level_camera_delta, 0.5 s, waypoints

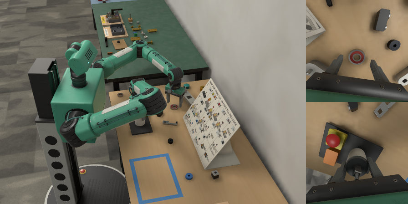R -86 1248 1546, 0 100 0, 72 0 -69, 55. L 121 1288 1718, 0 100 0, -84 0 53, 74. Base. Camera 1325, 0 60 80, 100 1 0

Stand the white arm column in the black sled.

R500512500500500500490 L500500500500500500500 B500500500
